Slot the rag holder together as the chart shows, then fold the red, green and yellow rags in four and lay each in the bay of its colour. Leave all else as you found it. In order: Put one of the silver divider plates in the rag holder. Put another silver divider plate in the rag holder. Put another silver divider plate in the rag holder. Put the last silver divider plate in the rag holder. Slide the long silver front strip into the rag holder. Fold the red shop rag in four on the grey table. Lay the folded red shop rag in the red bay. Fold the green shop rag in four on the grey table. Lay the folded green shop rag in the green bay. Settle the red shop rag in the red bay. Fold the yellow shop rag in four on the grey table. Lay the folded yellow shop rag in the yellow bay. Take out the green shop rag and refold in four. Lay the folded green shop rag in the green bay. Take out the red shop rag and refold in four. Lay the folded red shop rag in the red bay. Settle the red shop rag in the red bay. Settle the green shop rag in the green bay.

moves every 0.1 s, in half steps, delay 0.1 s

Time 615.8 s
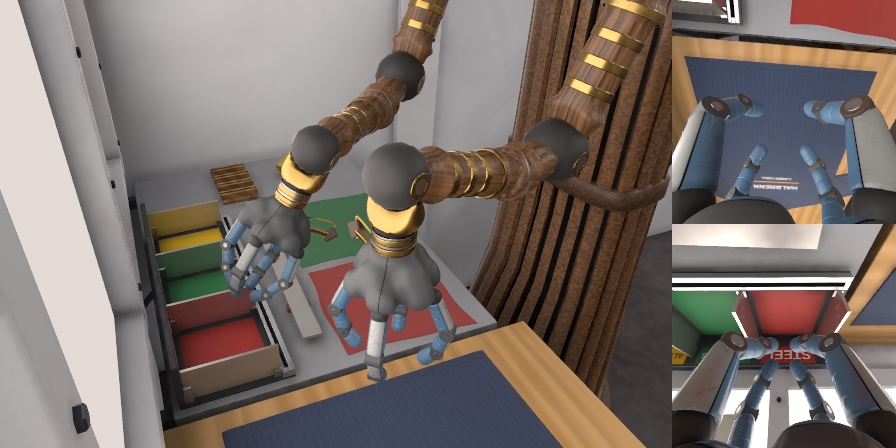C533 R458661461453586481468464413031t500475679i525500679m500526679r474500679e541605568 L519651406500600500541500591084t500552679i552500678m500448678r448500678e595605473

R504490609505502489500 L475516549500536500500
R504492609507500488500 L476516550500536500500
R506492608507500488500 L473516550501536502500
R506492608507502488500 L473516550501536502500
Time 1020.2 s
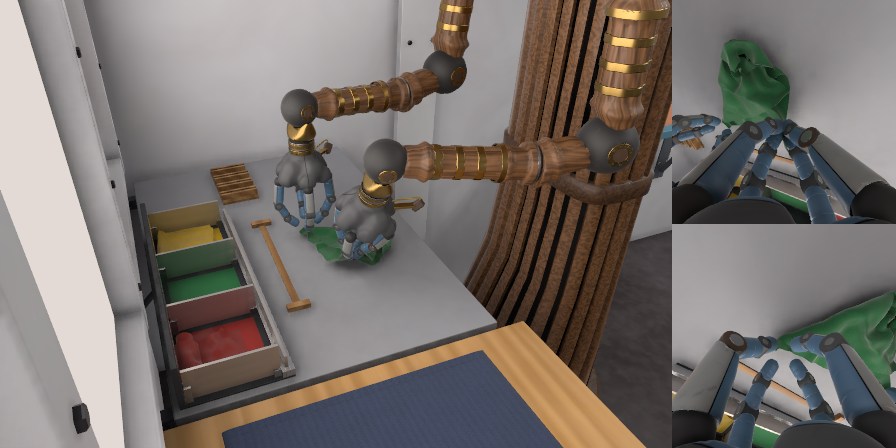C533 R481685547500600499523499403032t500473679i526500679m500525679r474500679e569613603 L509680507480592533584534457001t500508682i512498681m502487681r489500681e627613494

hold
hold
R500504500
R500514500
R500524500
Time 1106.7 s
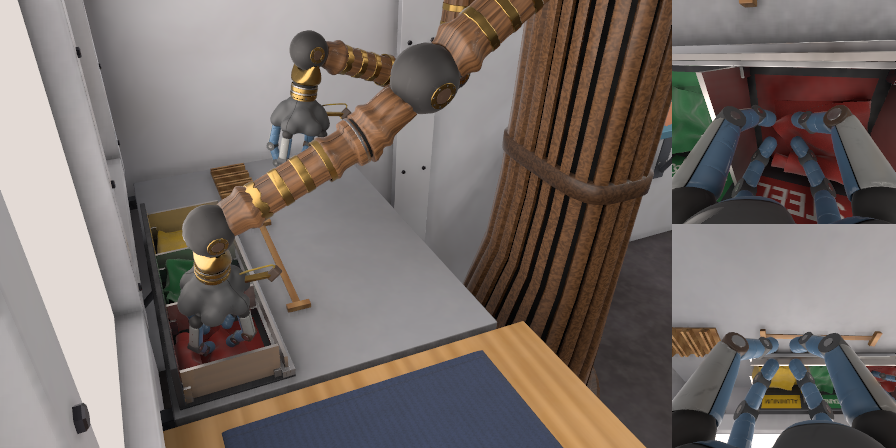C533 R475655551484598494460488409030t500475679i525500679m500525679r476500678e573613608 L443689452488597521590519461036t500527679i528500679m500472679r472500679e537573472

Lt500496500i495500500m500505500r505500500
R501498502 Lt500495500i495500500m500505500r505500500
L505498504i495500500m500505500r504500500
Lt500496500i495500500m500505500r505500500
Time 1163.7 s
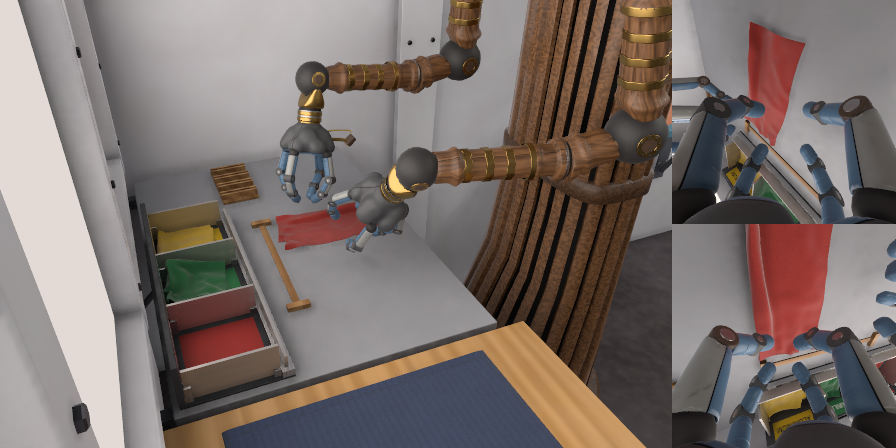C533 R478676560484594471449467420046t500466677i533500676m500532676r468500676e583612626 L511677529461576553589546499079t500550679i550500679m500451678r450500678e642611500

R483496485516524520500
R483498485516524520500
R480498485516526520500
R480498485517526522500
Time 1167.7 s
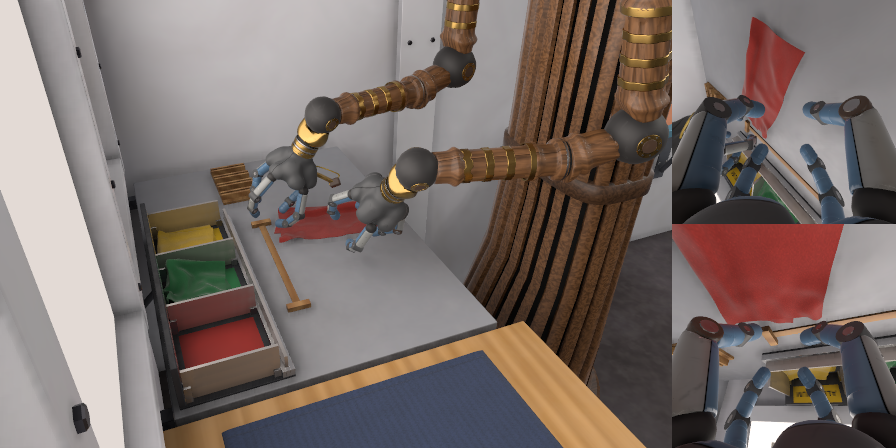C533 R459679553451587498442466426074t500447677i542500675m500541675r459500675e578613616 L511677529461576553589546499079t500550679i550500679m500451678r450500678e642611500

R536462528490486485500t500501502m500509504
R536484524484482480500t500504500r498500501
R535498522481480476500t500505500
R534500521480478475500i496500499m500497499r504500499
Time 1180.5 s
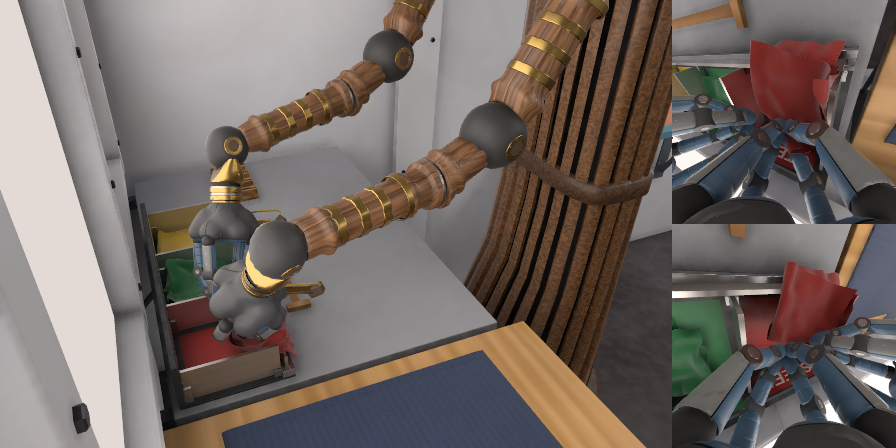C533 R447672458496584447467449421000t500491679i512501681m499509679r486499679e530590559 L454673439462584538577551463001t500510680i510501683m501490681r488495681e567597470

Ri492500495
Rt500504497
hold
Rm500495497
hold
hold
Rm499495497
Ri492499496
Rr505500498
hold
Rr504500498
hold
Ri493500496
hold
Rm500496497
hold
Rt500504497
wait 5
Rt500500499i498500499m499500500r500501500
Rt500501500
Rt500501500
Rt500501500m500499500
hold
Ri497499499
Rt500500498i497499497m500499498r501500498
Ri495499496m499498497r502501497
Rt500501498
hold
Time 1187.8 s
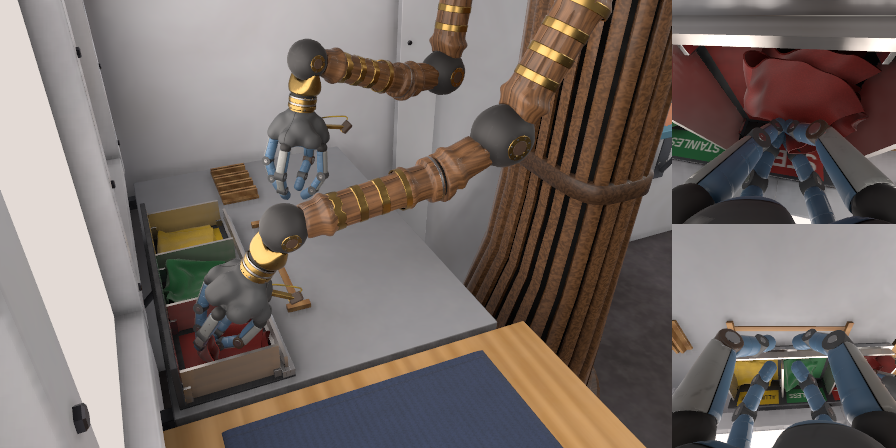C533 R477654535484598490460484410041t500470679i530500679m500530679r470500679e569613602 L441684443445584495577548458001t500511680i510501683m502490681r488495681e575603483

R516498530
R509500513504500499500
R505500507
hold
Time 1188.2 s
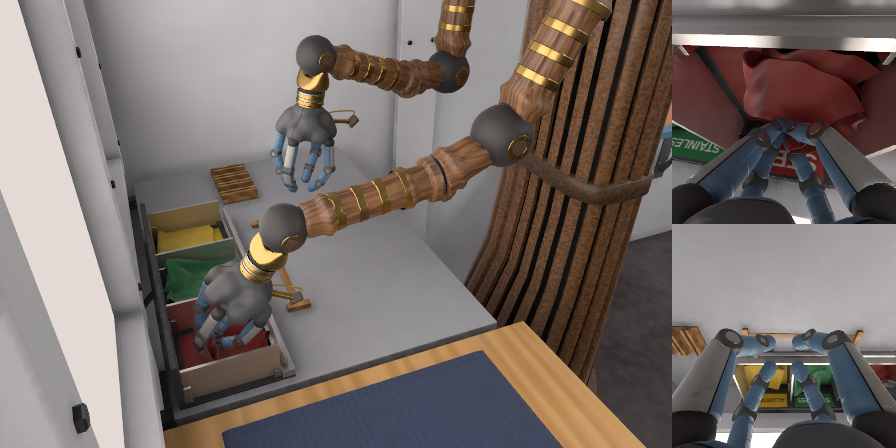C533 R479654539484598494460488409041t500470679i530500679m500530679r470500679e571613604 L440685442445584495577548458001t500511680i510501683m502490681r488495681e574603483

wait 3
L503498501
R504500499
hold
hold
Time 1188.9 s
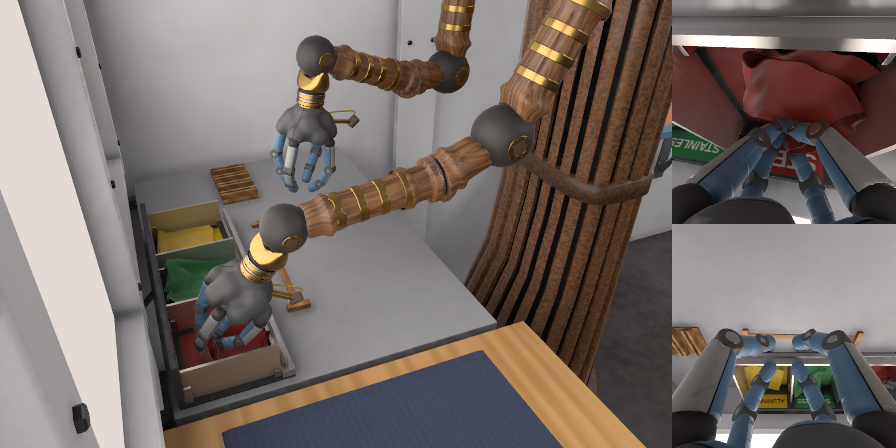C533 R480654539484598494460488409041t500470679i530500679m500530679r470500679e571613604 L441685442445584495577548458001t500511680i510501683m502490681r489495681e575603483

R501498502
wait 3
L500498500503498501500
L497498499507494503500
L494498499514488503500
L491498501519482504500
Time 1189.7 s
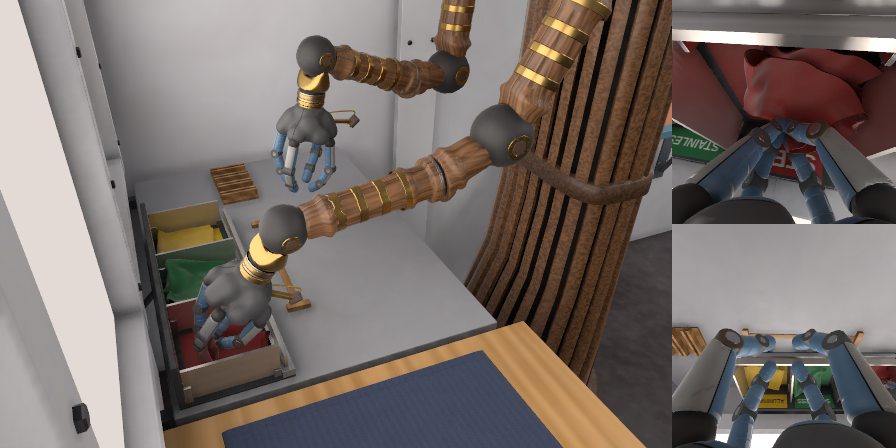C533 R480654539484598494460488409041t500470679i530500679m500530679r470500679e571613604 L440685442444583497578550462001t500511680i510501683m502490681r489495681e574602482

L488498501522480507500
L488500501523480509500
L490500500522480507500
L491498501521480505500
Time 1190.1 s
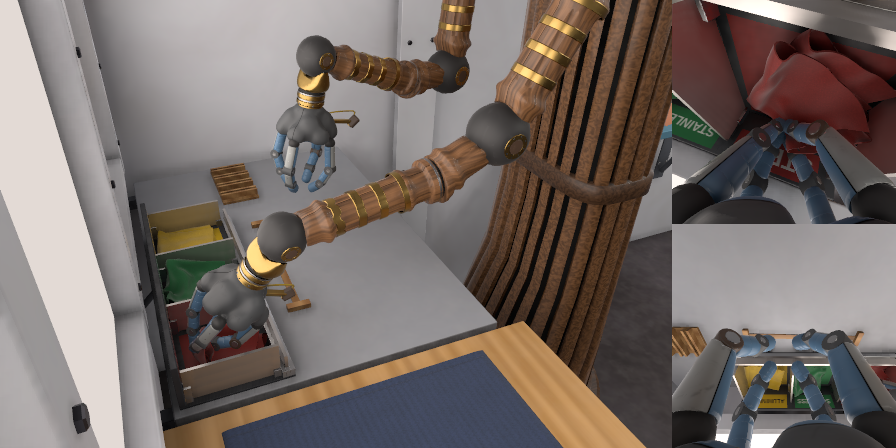C533 R479654539484598494460488409041t500470679i530500679m500530679r470500679e571613604 L437685442441580502579559483001t500511680i510501683m502490681r489495681e571601482

L494498502516486506500
L498498501509492503500
L500498500504496502500
hold
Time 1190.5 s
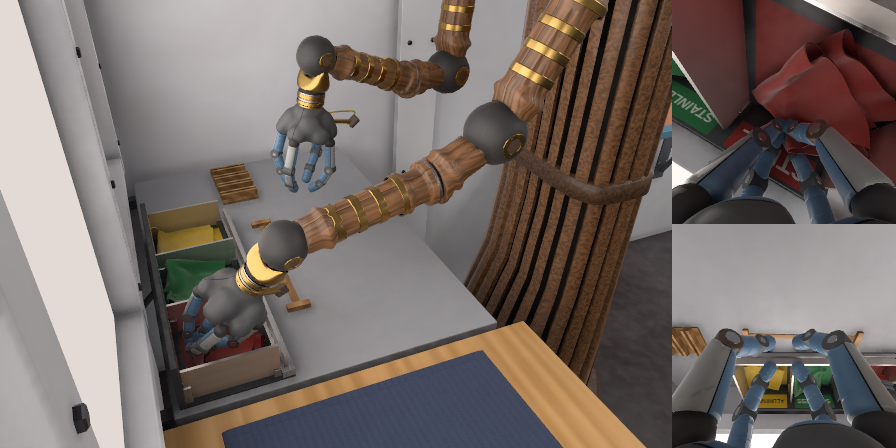C533 R480654539484598494460488409041t500470679i530500679m500530679r470500679e571613604 L435685442438578504578562497001t500511680i510501683m502491681r489495680e571601481

L501498502
hold
Lm498522486r523504487
L502500503498500501500t500489493i481499488m498516489r516504490
L503502505497498502500t500494497i491499493m498507495r509504495
L502502503494498502500t500504498i507498498m498495498r497504498
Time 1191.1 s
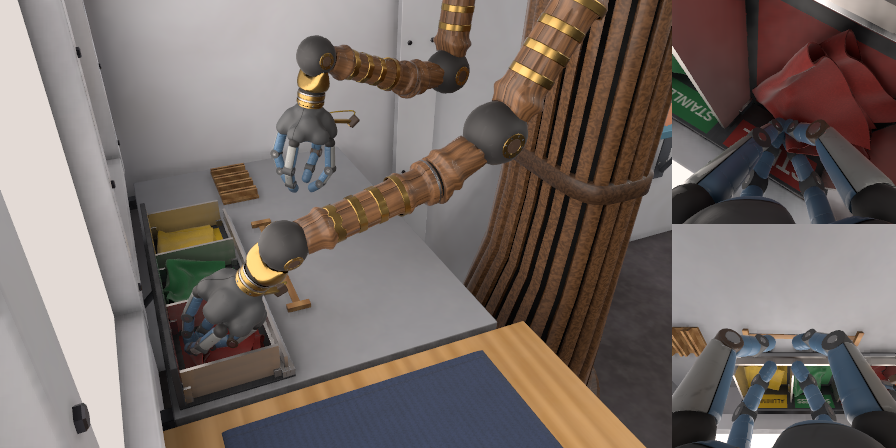C533 R479654539484598494460488409041t500470679i530500679m500530679r470500679e571613604 L435685443437578504578563497001t500511680i510502683m502490680r489495680e571601482

L501498502494498502500t500499499i500498496m498499499r501504499
L501490502496498505500t500505498i504499496m498495499r496505498
L503482501t500510499i508499498m499491500r491504498
L503476501498500501500t500511499i508500499r489504498
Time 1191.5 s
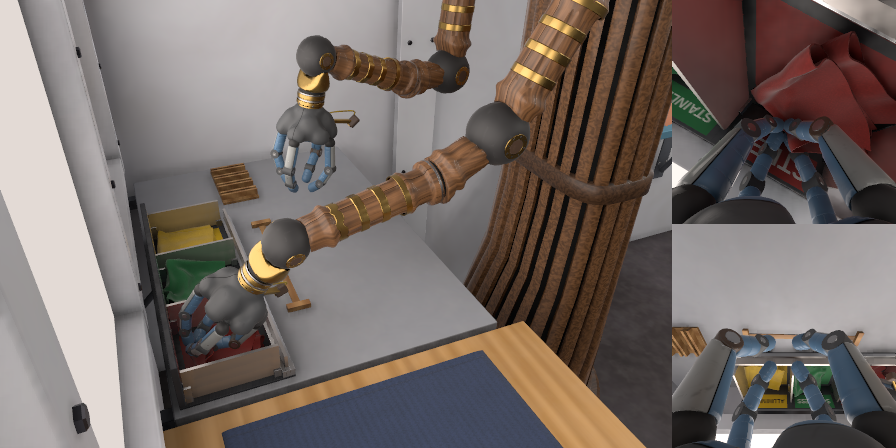C533 R479654539484599494460488409041t500470679i530500679m500530679r470500679e571613604 L435685443436577500576564496008t500514679i514500679m501487679r486499679e574602483

L502466499499502498500t500503500i502500500m499497500r496502500
L511448502497506492500t500502500i504500500m499495500r496499501
L525432505497510488500t500506501i509500500m500491500r493499501
L553442514491514480500t500513501i515500500m500485500r487499501
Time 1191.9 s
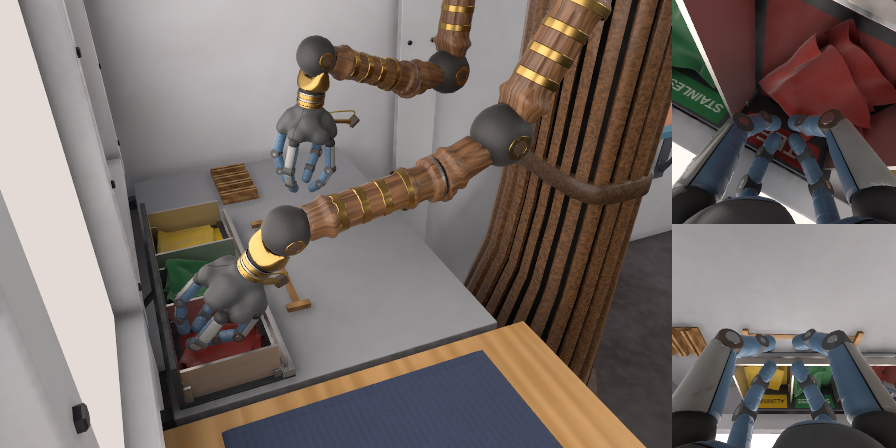C533 R479654539484599494460488409041t500470679i530500679m500530679r470500679e571613604 L437675443438579500578562492023t500522678i520500679m500480679r478501678e576604484

L579458524488516475500
L592468532485518471500t500507500
L594470531485518471500i504500500
L592470532484518470500
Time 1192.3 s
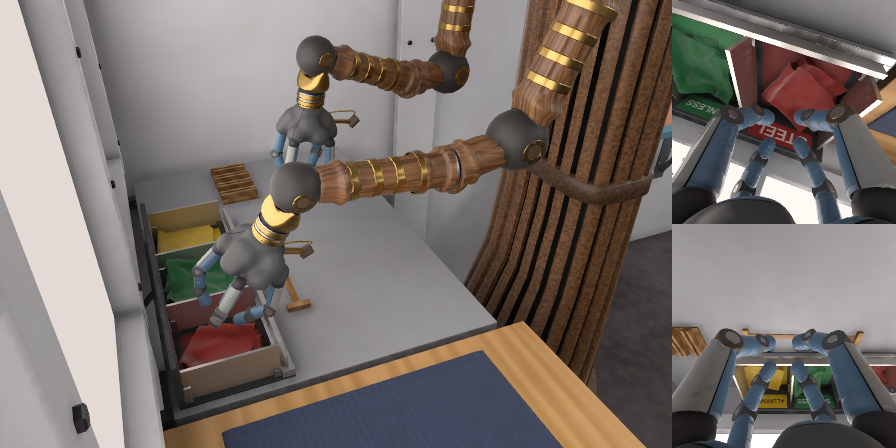C533 R480654539484599494460488409041t500470679i530500679m500530679r470500679e571613604 L454666448454589499586545477048t500534679i534500679m500466679r466500679e586608487

L591472530484520470500i501500500
L581476527486518473500
L569480523489514476500
L548486518493510483500
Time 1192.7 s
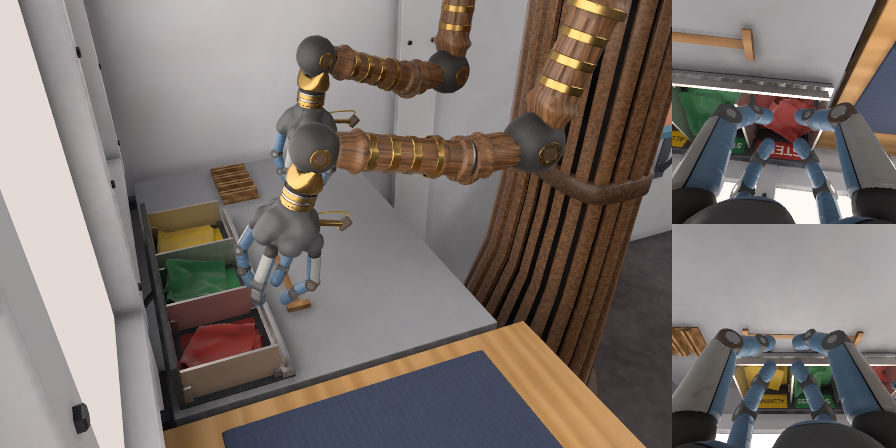C533 R479654539484599494460488409041t500470679i530500679m500530679r470500679e571613604 L473661454471595493589525462050t500535679i535500679m500466679r466500679e593610490

L530492511495506489500
L516498506
hold
hold
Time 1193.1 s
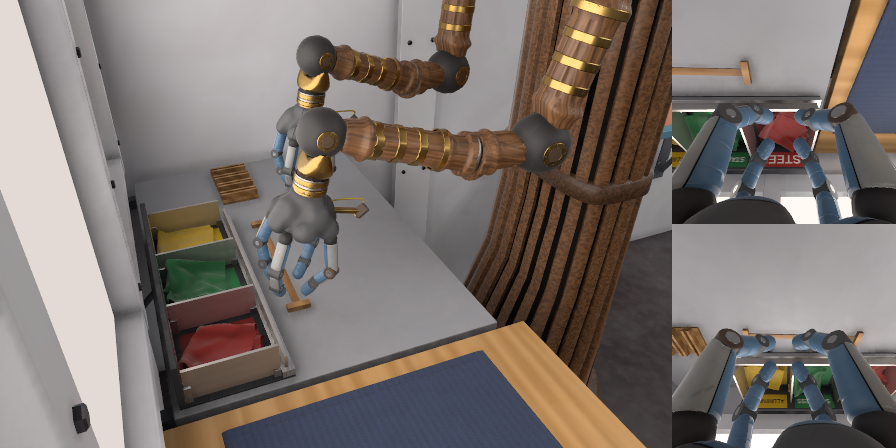C533 R479654539484598494460488409041t500470679i530500679m500530679r470500679e571613604 L479660456477597491589518458050t500535679i535500679m500466679r466500679e594610490

hold
L492500496501502497500t500504500i504500500m500496500r495500500
L478504493501506494500
L457510486503510491500m500496500
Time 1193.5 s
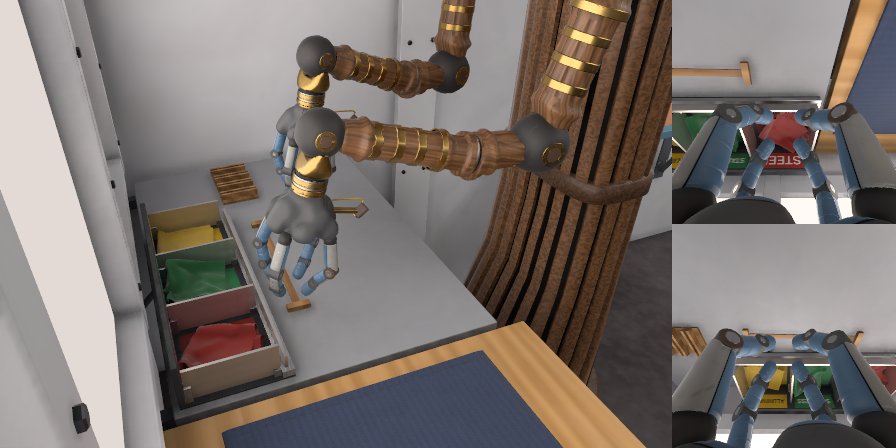C533 R480654539484598494460488409041t500470679i530500679m500530679r470500679e571613604 L477660455478597492589516457053t500537679i536500679m500464679r464500679e590609489

L440516480504512485500
L427520475505516482500e387452476
L421520474505518482500
L429522478504516485500
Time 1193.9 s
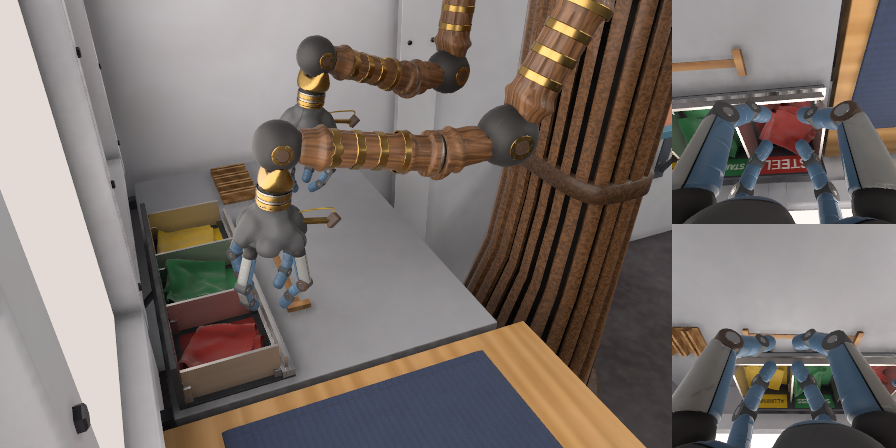C533 R479654539484598494460488409041t500470679i530500679m500530679r470500679e571613604 L464665450489599497585508448058t500539679i539500679m500461679r461500679e567599484

L445526480502512489500
L454532483502510492500
L462538487500508493500
L474556491
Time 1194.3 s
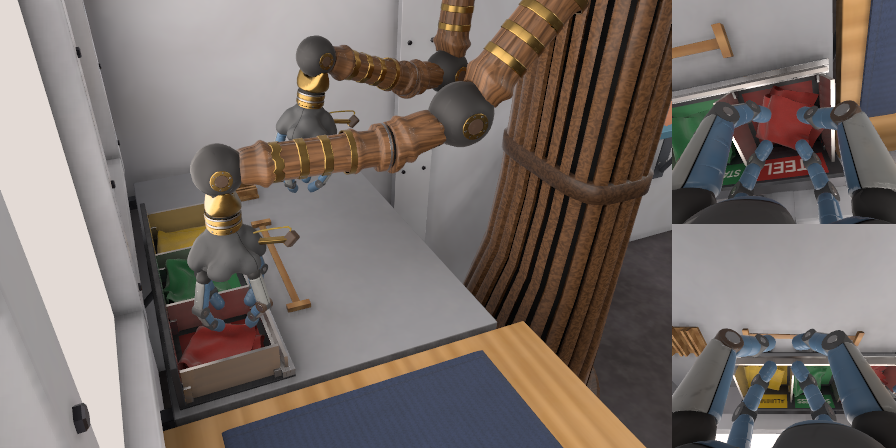C533 R480654539484598494460488409041t500470679i530500679m500530679r470500679e571613604 L451672446499600501580501440058t500539679i539500679m500461679r461500679e549585477

L485566493498502501500
L495554496
L499534498
L501524502
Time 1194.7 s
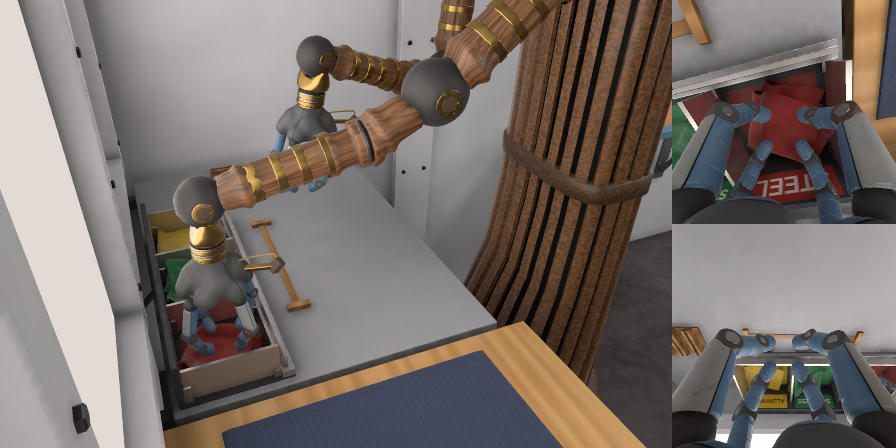C533 R479654539484598494460488409041t500470679i530500679m500530679r470500679e571613604 L448684445501600500579500439058t500539679i539500679m500461679r461500679e541578474

L504520502
L503516501
L504512502
hold
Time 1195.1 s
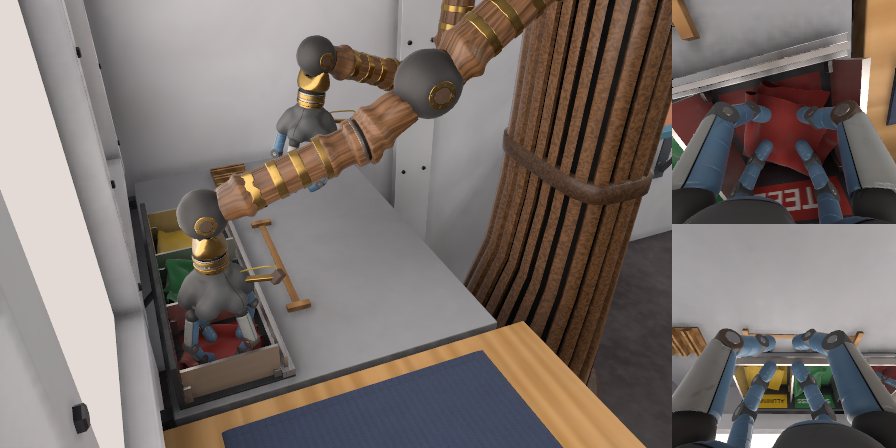C533 R480654539484598494460488409041t500470679i530500679m500530679r470500679e571613604 L448689445500600500579500439058t500539679i539500679m500461679r461500679e538574473

hold
hold
L506496501
hold
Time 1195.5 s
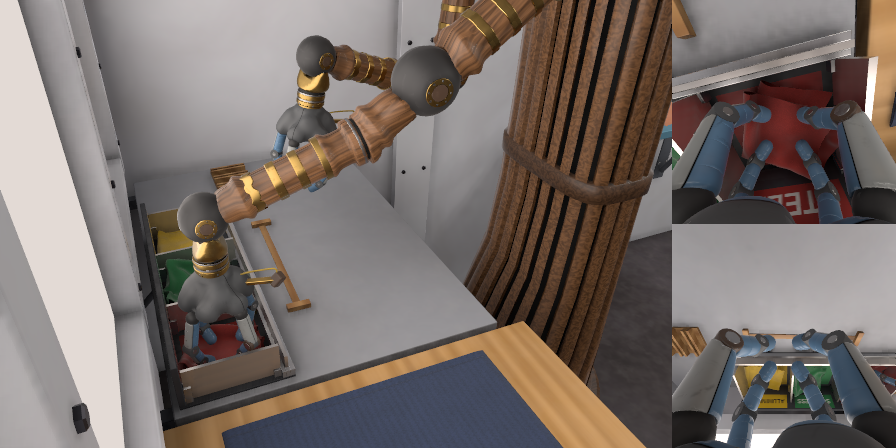C533 R480654539484598494460488409041t500470679i530500679m500530679r470500679e571613604 L448690445500600500579500439058t500539679i539500679m500461679r461500679e538574473

hold
L507494503
L508494502
hold
hold
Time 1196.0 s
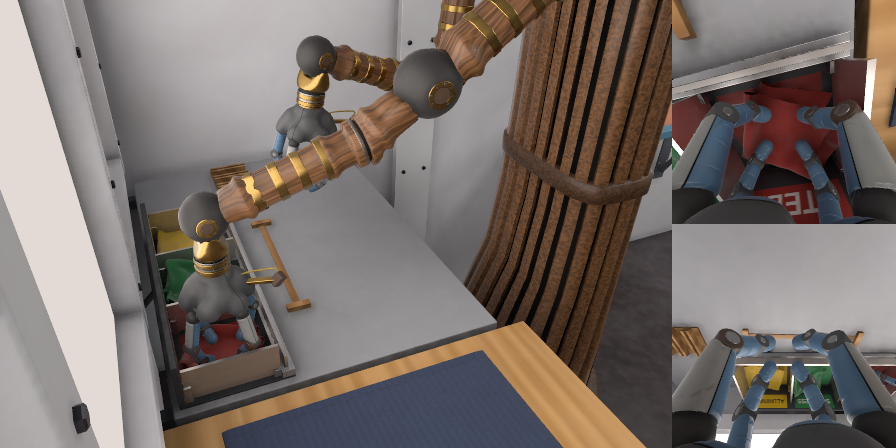C533 R479654539484599494460488409041t500470679i530500679m500530679r470500679e571613604 L448689445500600500579500439058t500539679i539500679m500461679r461500679e539575473

hold
hold
L504498502
hold
L504498502
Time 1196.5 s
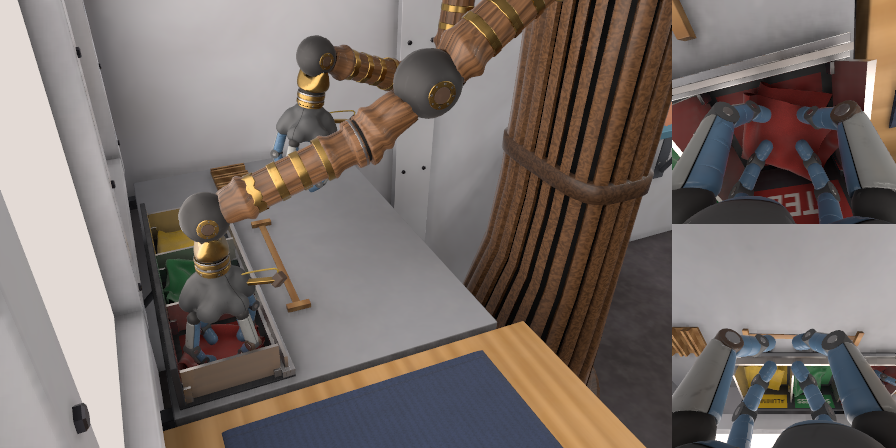C533 R479654539484598494460488409041t500470679i530500679m500530679r470500679e571613604 L448690445500600500579500439058t500539679i539500679m500461679r461500679e539575473

L504500502
hold
L504498502500496500500
L505498504500492500500r500499500
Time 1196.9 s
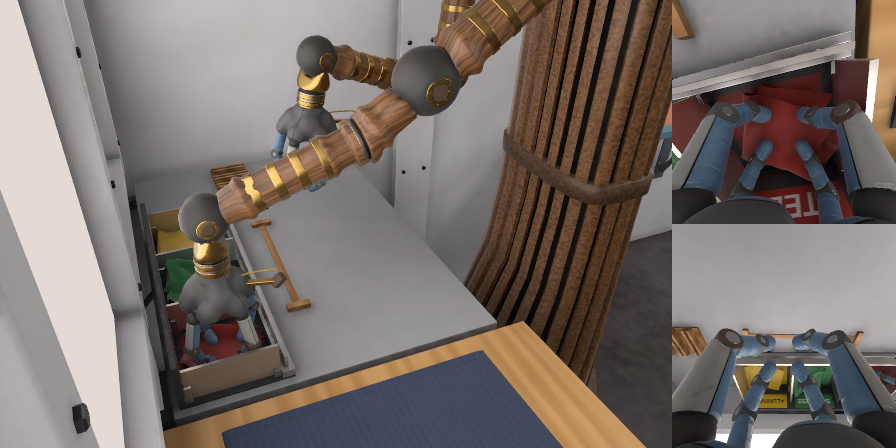C533 R480654539484598494460488409041t500470679i530500679m500530679r470500679e571613604 L448690445500600500580500440058t500539679i539500679m500461679r461501679e538573473

L506498505500488500500
L506500508500484500500
L506498508500482500500
L507498510500482500500
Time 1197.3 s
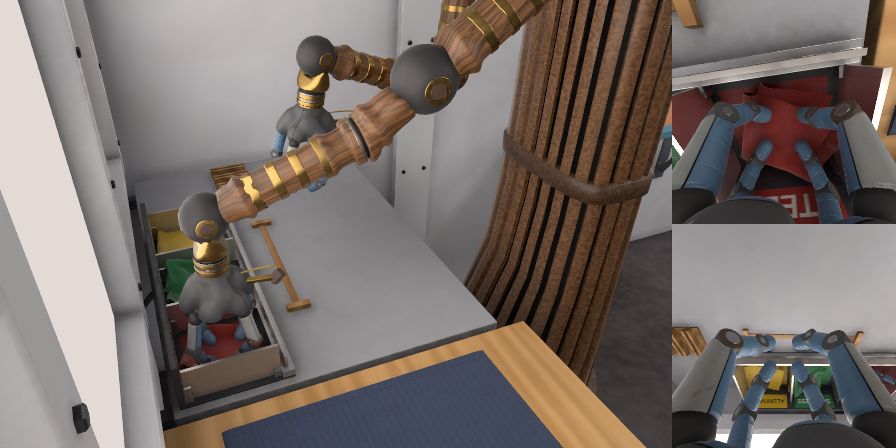C533 R480654539484598494460488409041t500470679i530500679m500530679r470500679e571613604 L447690446500600499586500449058t500539679i539500679m500461679r461500679e538573473

L507498510501480502500r500500499
L506498508501480502500
L505500507502482499500
L505500507502482499500
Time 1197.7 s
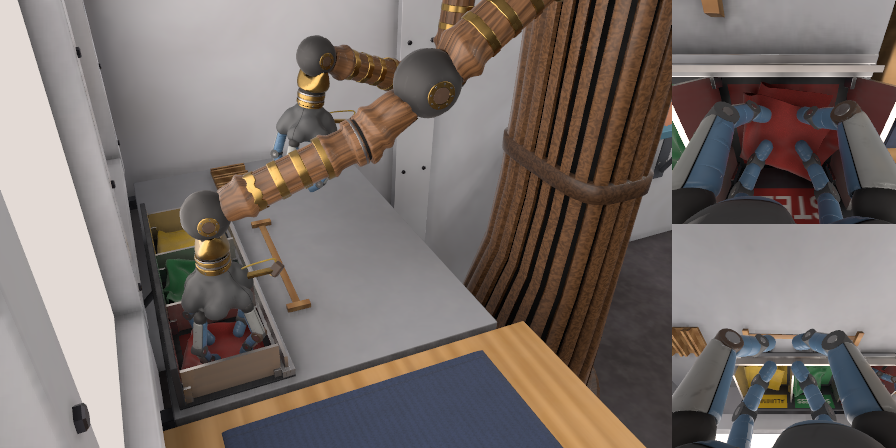C533 R480654539484598494460488409041t500470679i530500679m500530679r470500679e571613604 L448690447500600500593500462058t500539679i538500678m500461679r461500678e538574474

L505498507500480500500
L506498508500482500500r500500501
L506498508500484500500
L505498507501486502500r500501501
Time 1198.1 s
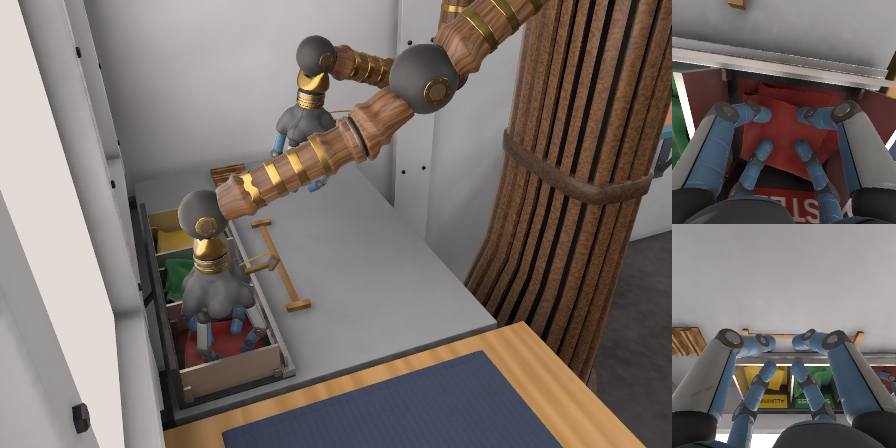C533 R479654539484598494460488409041t500470679i530500679m500530679r470500679e571613604 L447690448501600500597499475057t500538679i538500678m500462679r461499679e538574475

L506498505501492502500
hold
hold
hold
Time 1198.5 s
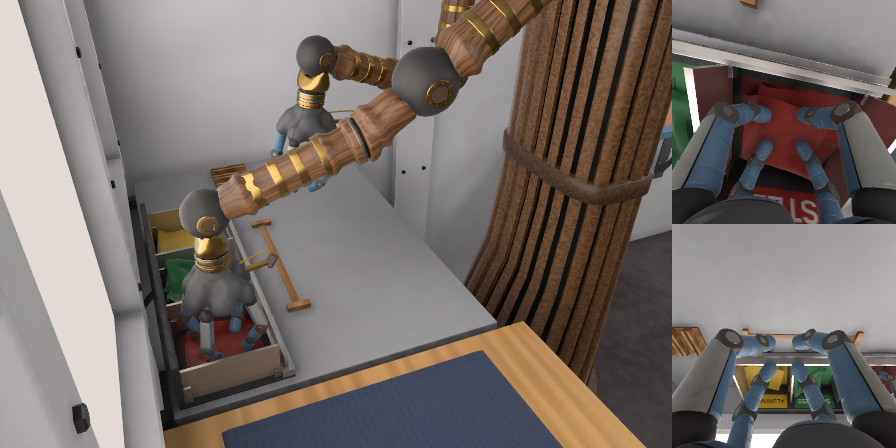C533 R480654539484598494460488409041t500470679i530500679m500530679r470500679e571613604 L447690449500600500598500478057t500538679i538500678m500461679r461500679e539575475

L503500505
L503498508
L503488508500500500500t500501500
L505474504500502500500
L507450500500506500500
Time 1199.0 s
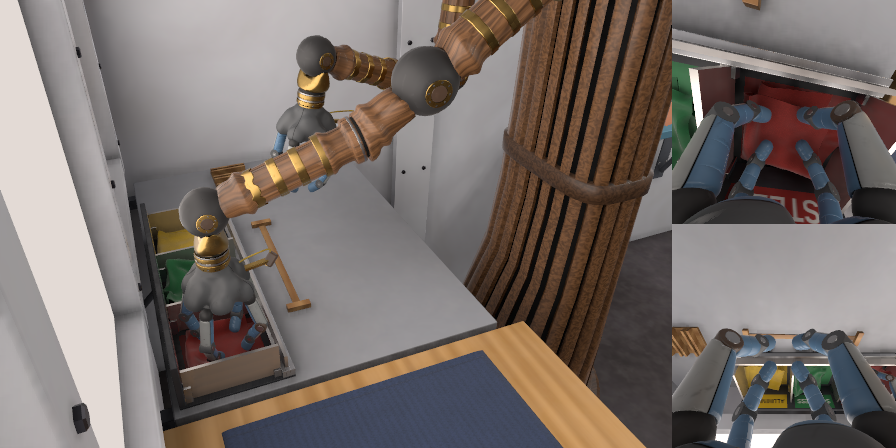C533 R479654539484599494460488409041t500470679i530500679m500530679r470500679e571613604 L447689450500600500598500478058t500539679i538500678m500461679r461501679e540577477

L513430498500508500500
R503498501 L522424500498510501500t500499500
L533426502498510501500
L546434507499510503500
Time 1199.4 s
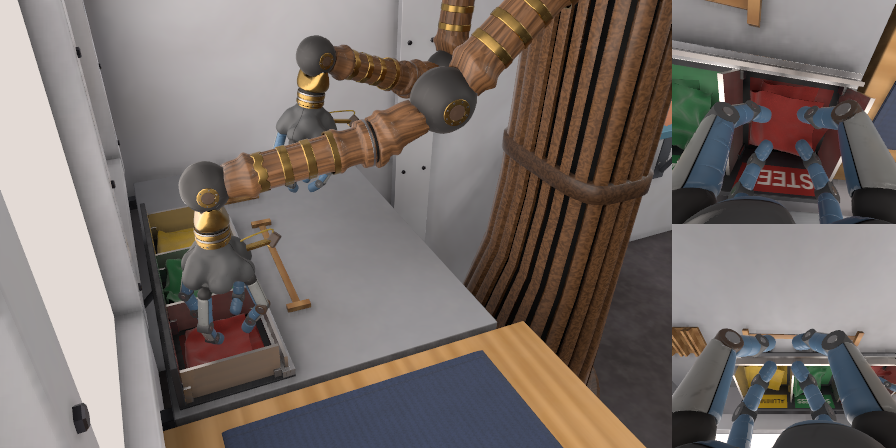C533 R480654539484599494460488409041t500470679i530500679m500530679r470500679e571613604 L450675450499600499596501472058t500539679i538500678m500461679r461501679e552589480

L563452515499508503500
L582468521498506504500
L595474525496506505500
L601476528497506507500
